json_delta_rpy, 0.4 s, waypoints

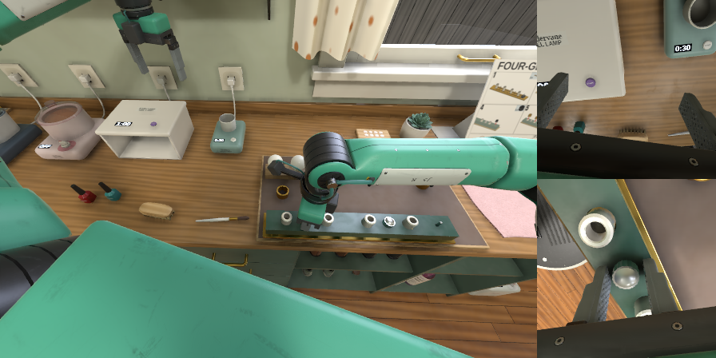R 367 8 918, 1 0 -100, 100 1 1, 33. L 555 468 1119, 0 0 -100, 0 -100 0, 110. Base. Camera 126 26 1364, 58 20 -79, 32 -95 0

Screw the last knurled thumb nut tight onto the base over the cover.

{"right": {"position": {"x": -0.6, "y": 0.0, "z": -0.5}, "rotation": {"roll": -0.1, "pitch": 0.4, "yaw": 56.5}}, "left": {"position": {"x": -0.1, "y": -0.3, "z": -0.3}, "rotation": {"roll": 0.1, "pitch": -0.1, "yaw": 0.0}}, "base": {"forward": 0.2, "left": 0.1, "turn_left": 0.0}}
